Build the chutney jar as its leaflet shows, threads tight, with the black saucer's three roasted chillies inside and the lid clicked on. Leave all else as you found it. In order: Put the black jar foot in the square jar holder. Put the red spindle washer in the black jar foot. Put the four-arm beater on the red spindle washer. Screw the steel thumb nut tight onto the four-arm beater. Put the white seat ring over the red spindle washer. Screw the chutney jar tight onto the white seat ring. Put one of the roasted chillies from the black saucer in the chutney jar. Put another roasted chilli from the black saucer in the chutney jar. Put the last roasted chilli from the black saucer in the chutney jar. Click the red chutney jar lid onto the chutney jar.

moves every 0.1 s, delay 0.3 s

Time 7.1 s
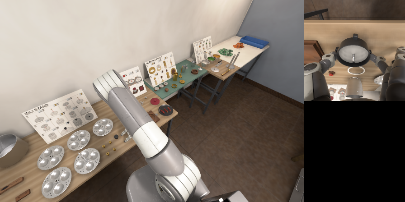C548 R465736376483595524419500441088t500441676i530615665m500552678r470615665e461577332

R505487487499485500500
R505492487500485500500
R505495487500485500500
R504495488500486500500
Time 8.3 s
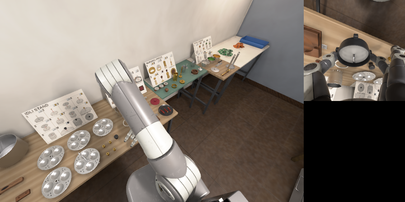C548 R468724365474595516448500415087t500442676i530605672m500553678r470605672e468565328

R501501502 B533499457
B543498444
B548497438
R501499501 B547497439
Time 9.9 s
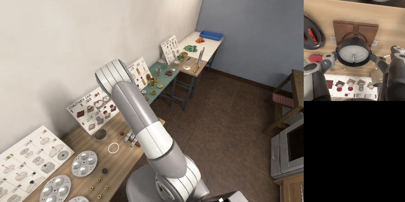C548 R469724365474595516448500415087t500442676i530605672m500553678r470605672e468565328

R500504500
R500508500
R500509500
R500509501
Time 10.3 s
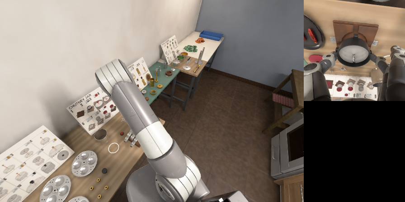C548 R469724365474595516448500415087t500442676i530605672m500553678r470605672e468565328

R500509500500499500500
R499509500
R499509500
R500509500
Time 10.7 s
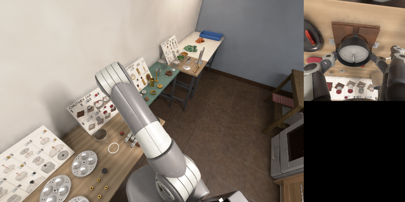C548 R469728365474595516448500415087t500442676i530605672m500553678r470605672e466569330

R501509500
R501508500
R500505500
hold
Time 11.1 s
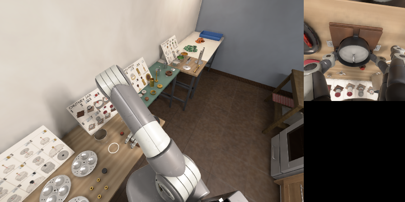C548 R468732366474595515448500414087t500442676i530605672m500553678r470605672e464573332

hold
Rt500512500m500480498r500499500
Rt500504500m500493500
Rt500499500m500501500r500501500
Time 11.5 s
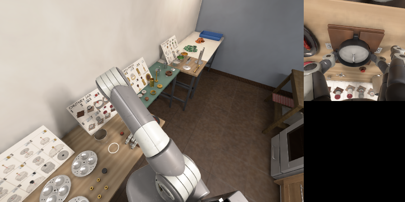C548 R468735366474595516448500414087t500442676i530605672m500553678r470604672e463575333

Rt500498500m500502500
Rt500497500m500504500
Rt500496500m500504500
Rt500491500i500509494m500510500r500508494
Rt500493500i500514490m500508500
Rt500496500i500514489r500515489
Ri500510491r500512491
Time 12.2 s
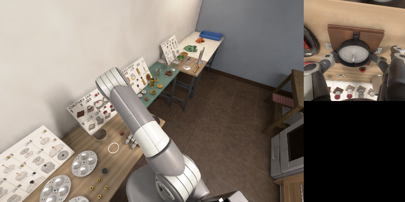C548 R468735366474595516448500414094t500439676i530605672m500556678r470606672e463575333

Ri500505496r500510492
R500500500i500507494
R500499500i500507494r500503497
R500492500
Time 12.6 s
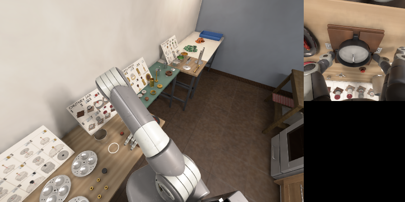C548 R468735366474595516448500414107t500433676i530617664m500564678r470619662e463575333

R500484500i500504496
R500481500i500502498r500503497
R500484500i500502498
R500491500i500504497
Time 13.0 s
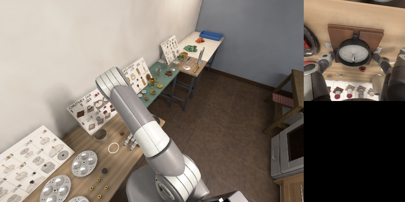C548 R468733365474595516449500414107t500433676i530622659m500564678r470622659e464574333

hold
Ri500502498
hold
R499499500t500505500m500496500r500503497
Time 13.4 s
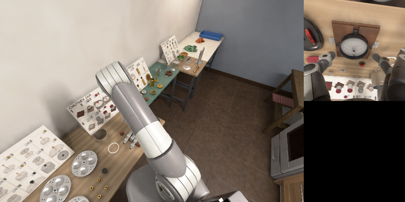C548 R468727366474595516448500414107t500433676i530623659m500564678r470622660e467567330

R494493501501498498500t500512500m500488500
R486488503502495496500
R475493504502491493500t500509500m500488500
R466501506502488491500t500505500m500488495e484501485
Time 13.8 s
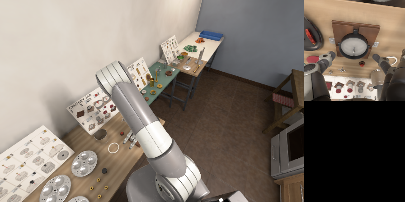C548 R468726366474595516449500414104t500435676i530625657m500562678r470621660e467567330

R462506507501487491500t500504500m500488491e479509486
R462508508499487493500t500506500m500488485e473516485
R465509507497488494500t500510493m500488486e467522482
R470510506495489494500t500512489m500489491e467526483
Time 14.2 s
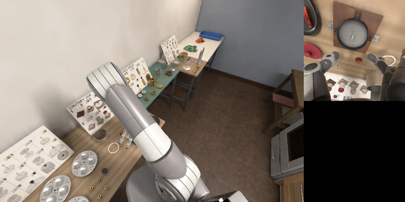C548 R456725368482597515463507407077t500445676i530625657m500546676r470621660e463564324

R473510506493489493500t500512485m500491496
R475510506491490492500t500512487m500497499
R480511505491492493500t500509491m500497499
R487514503493495495500t500507496m500498500
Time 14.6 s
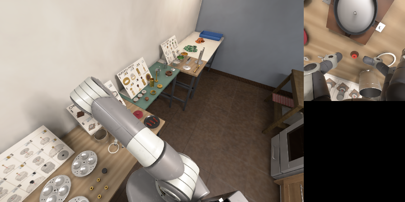C548 R442729371489599506481504402051t500456669i530625657m500531661r470621660e450573317

R493512502496497497500t500505499
R497506501t500499504m500498500
Rt500498503i500496504m500490496r500502499
Rt500499500i500499500m500500501r500504496
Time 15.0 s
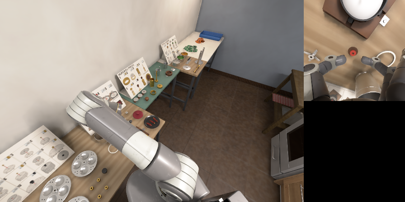C548 R435733372499600494492494401037t500467657i530625657m500528660r470621660e441587315

Rt500504499i500500499m500502501
R500503500i500502498
R499510500
R499515500
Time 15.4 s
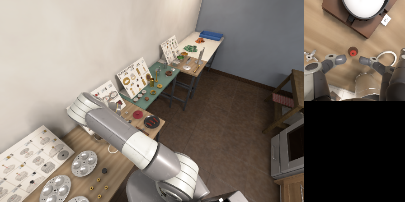C548 R434735372500600493493493400032t500468659i530622659m500523659r470623659e440589315

R500514500
R500511500
R500511500
R501509500
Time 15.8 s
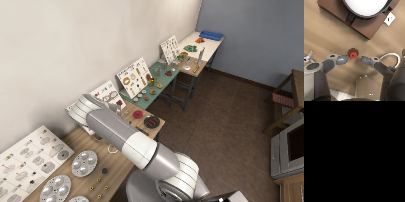C548 R433739372500600493493493401032t500471658i530625657m500526660r470625657e440592316

R500504500
hold
hold
hold
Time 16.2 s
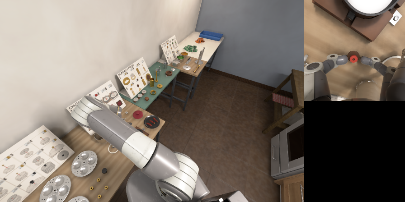C548 R434744372500600493493493401032t500471658i530625657m500526660r470625657e439596318

Rt500505500m500495500
hold
Rm500495500
Rt500504500m500495500
Rm500495500
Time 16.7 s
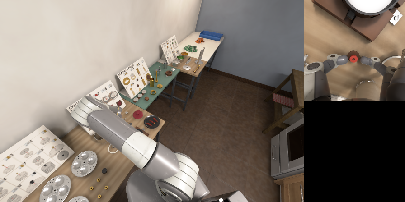C548 R433744372500600493493493400030t500472658i530625657m500526660r470625657e439596318

Rt500503499m500495500
Rt500504499m500495500
Rt500500499m500499499
Rt500501498i500496503m500496497r500496504
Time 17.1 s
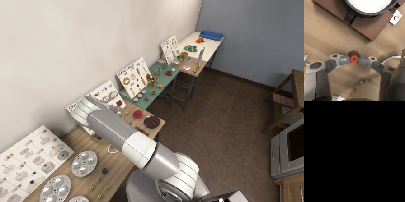C548 R433744372500600493493493400018t500477659i530625657m500519660r470625657e439596318

Rt500502498i500493506m500494496r500493506
R501494500i500493506m500495497r500493506
R502481500t500503499i500492506m500495498r500492506
R508472498503499502500i500492506r500492506
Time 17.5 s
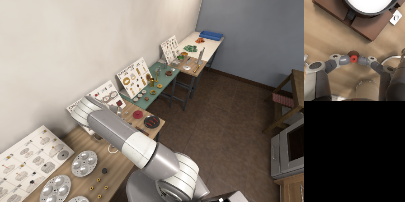C548 R433744372500600493493493400016t500478658i530624657m500517660r470624657e439596318

R521473495508497505500i500492506r500492506
R534476492510495506500t500504499i500492505m500495498r500492505e531451508
R544480491509493503500i500492505r500492505e539454516
R548484492504492500500i500492505r500492505e534467515
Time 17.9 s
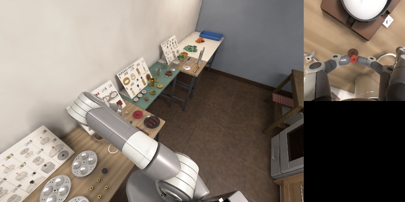C548 R436735372497600497494497400015t500478658i530613666m500516659r470614666e441589316

R547489491497492497500i500492505m500494498r500492505e520483509
R542494493493493495500i500492504r500492504e506497504
R534501495490494494500
R523508497490496494500
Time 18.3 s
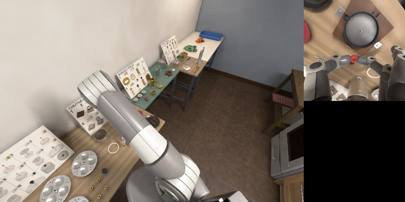C548 R452728369493599507503507400015t500479658i530605671m500517660r470605671e455570320

R511515499i500497501r500496501
R503515500
R501508500
hold
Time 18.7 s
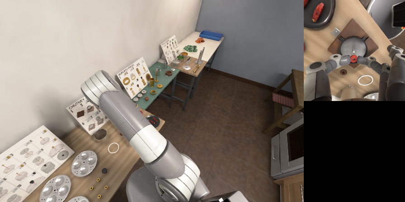C548 R467727366500600495512495401014t500479658i530597675m500516660r470597675e456572323

hold
R499501500
R498503499
R499504499
R500504500
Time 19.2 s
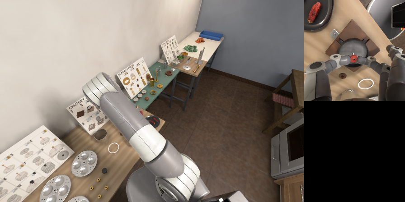C548 R468731366501600494512493401014t500479658i530595676m500516660r470594676e455575325

R500504500
R500504500
hold
R500501500
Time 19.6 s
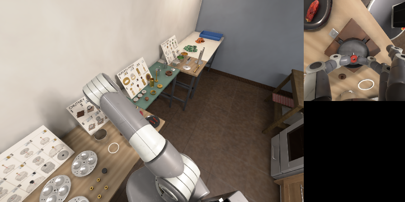C548 R468733366501600494512493401014t500479658i530595676m500516660r470594676e455576326

hold
hold
Rt500502499m500495497
Rt500501500m500498499
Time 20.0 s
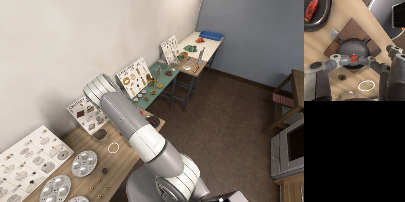C548 R468734366501600494512494401014t500479658i530595676m500516660r470594676e455577326

Rt500499500m500501500
Rt500498500m500502500
Rt500496500m500503500
Rt500495500m500504500
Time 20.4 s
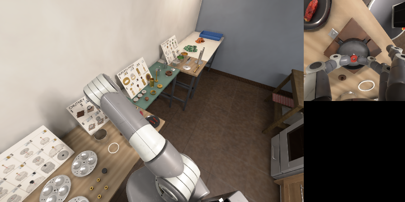C548 R468734366501600494512494401015t500478658i530595676m500517660r470594676e455577326

Rt500494500i500514493m500507500r500514493
Rt500497500i500520489r500517491
Ri500520488r500521488
Ri500516489r500515490
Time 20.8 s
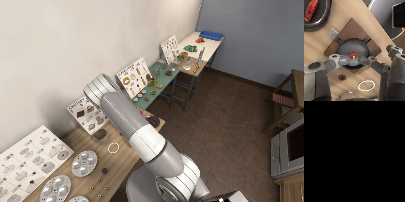C548 R468734366501600494512494401020t500476658i530595676m500519660r470594676e455577326

Ri500511491r500512491
Ri500507494r500509493
Ri500504496
hold
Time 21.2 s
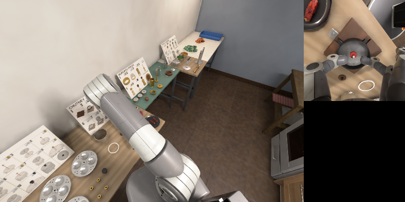C548 R468734366501600494512494401030t500472658i530615665m500525660r470613666e455577326

Rr500501499
hold
hold
R501487500t500497500m500503500
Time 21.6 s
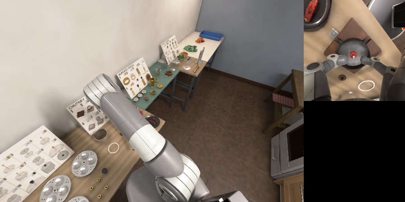C548 R468734366501600494512494401030t500472658i530624657m500525660r470624657e455577326

R500474501
R494470507504500502500
R487475514509501504500
R481486521512501506500
R477495526513501507500
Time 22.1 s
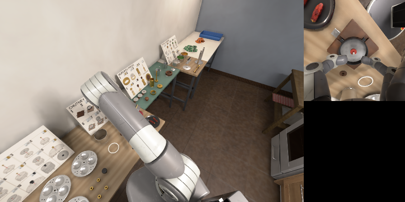C548 R467727366500600495512495401034t500470658i530624657m500528661r470625657e455573324

R474499531512502506500
R471500534509502505500
R468501536505502504500
R468503537
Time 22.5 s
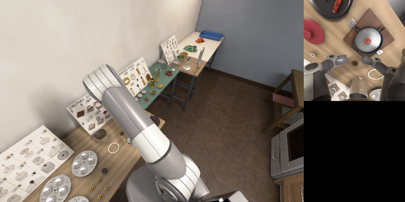C548 R460722375492599510510511401036t500469658i530624657m500528661r470625657e461566322

R468508537498501499500
R469513535494502496500
R473517531491502495500
R478520527490501494500
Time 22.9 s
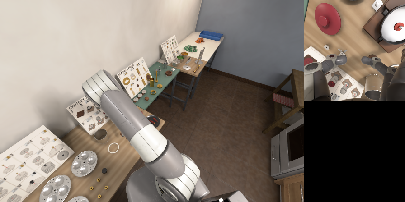C548 R445722393488598518506519402036t500469658i530624657m500528661r470625657e457572324

R484520521492501494500
R489519514494501496500
R493514508
hold
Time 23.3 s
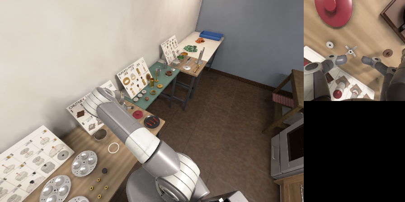C548 R434730405497600504506504400036t500469658i530624657m500528661r470625657e447594327

hold
R500499499500500500500
hold
hold
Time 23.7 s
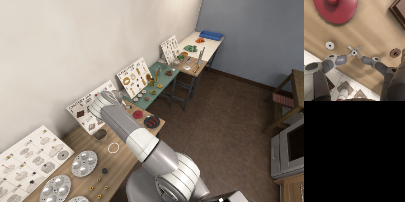C548 R432735408500600500505500400036t500469658i530624657m500528661r470625657e447605332

R500501500t500501500
R500508501
R500516501
R500518501
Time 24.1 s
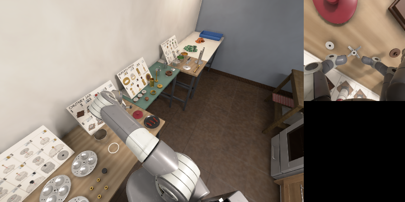C548 R432735408500600500505500400036t500469658i530624657m500528661r470625657e447605332

R500514500
R500512500
R500510500
R501507500
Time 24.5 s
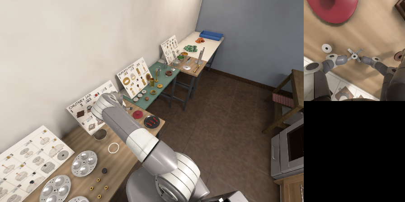C548 R432742408501600499505499400035t500470658i530624657m500528661r470625657e447609333

hold
hold
Rt500504500m500496500
Rm500495500
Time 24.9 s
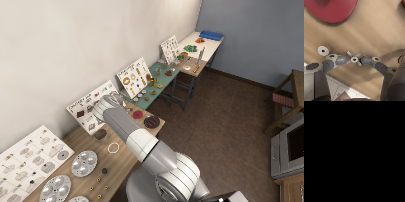C548 R431745408500600500505500400035t500470658i530624657m500528660r470625657e447613334

Rt500504500
Rt500503500m500495500
Rt500503500m500495500
Rm500495500
Rt500503500m500495500
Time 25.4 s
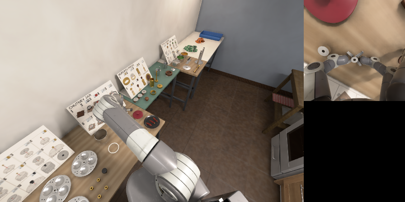C548 R431745408500600500505500400028t500473658i530624657m500524660r470625657e447613334

Rt500504500m500495500
Rt500504500m500495500
Rt500504500m500495500
Rt500500499i500499501m500498499r500499501
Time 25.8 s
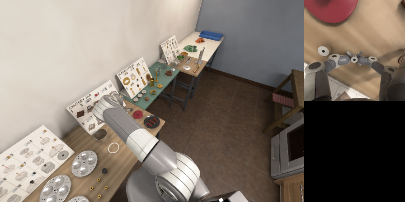C548 R432745408500600500505500400020t500476658i530624657m500519660r470625657e447613334

Rt500502498i500496504m500495497r500494505
R500499500i500493506m500494496r500493506
R500486500t500504498i500492506m500493497r500493506
R501470499i500492506r500492506
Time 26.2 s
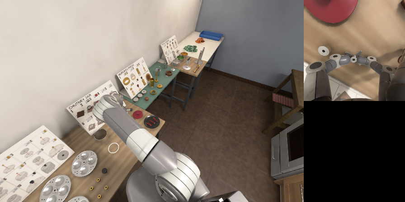C548 R431745408500600500505500400016t500478659i530624657m500517661r470625657e447613334

R504460495503500502500i500492506r500492506
R509458488505500504500i500492505r500492506
R516464481508499505500t500505498i500492505r500492505
R520472476510498506500i500492505r500492505
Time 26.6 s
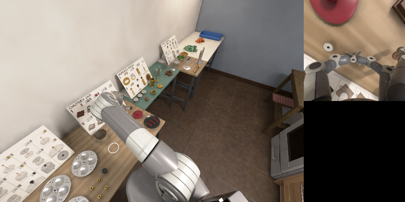C548 R432736408500600501505501400015t500477658i530615664m500516660r470615665e447607332

R525479471510498505500i500492505r500493504
R530484467508499504500i500492505r500493504
R534489462505499502500i500491504e535455501
R535495460500498499500
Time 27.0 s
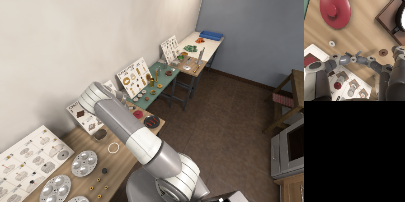C548 R439722400491599514506515401015t500477658i530606671m500516660r470606671e448584324

R535502460496497497500i500495502r500497501
R534509461491497494500
R531514464488498492500
R527517469487498492500r500497501
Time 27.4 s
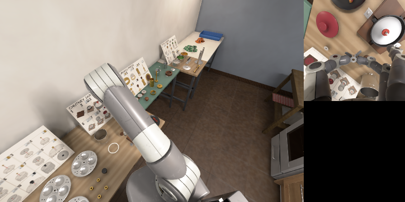C548 R453718383489597519508520402015t500477658i530596676m500516660r470600674e461565322

R521520477488499493500
R511522489493499496500
R504519497
R501510500
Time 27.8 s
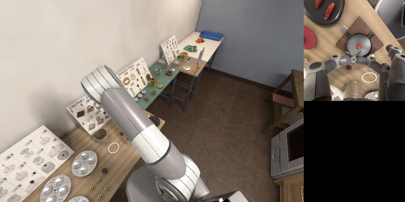C548 R467724368498600503512504401015t500477658i530594676m500516660r470597675e460566321

hold
R500500500
hold
R500501500
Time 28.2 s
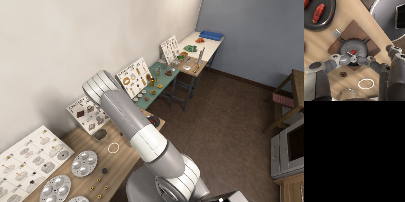C548 R468730366500600499513499401015t500477658i530594676m500516660r470595676e457572324

R500502500
R500503499
R500504500
R501504500
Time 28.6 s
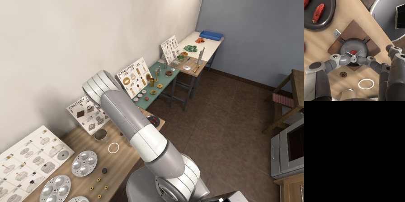C548 R468731366500600499513499401015t500477658i530594676m500516660r470595676e457572324

R501504500
R500503500
hold
hold
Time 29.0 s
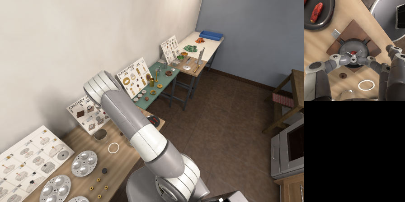C548 R468732366500600499513499401015t500477658i530594676m500516660r470595676e457574325

R500502500
R500504500
R500504500
hold
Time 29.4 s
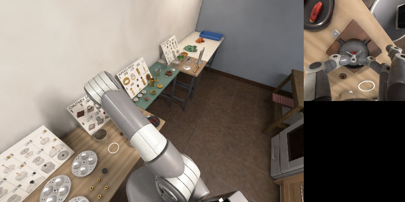C548 R468733366500600499513499401015t500477658i530594676m500516660r470595676e456574326

hold
hold
Rt500502499m500496498
Rt500499500m500499500
Rt500498500m500502500
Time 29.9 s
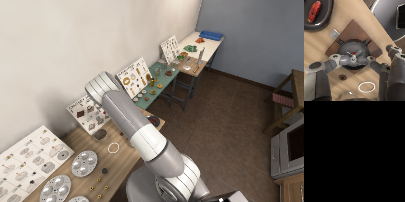C548 R468734366500600499513499401015t500477658i530594676m500516660r470595676e456575327

Rt500497500m500503500
Rt500496500m500505500
Rt500495500i500509496m500507500r500508496
Rt500498500i500519490r500518490
Ri500520489r500520488
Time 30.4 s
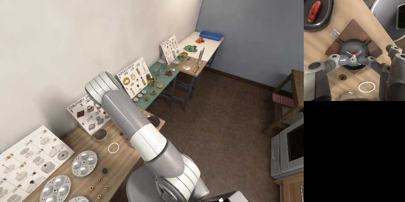C548 R468734366500600499513499401018t500476658i530594676m500517661r470595676e456575327

Rt500501500i500516489r500518488
Ri500511491r500513490
Ri500505496r500509493
hold
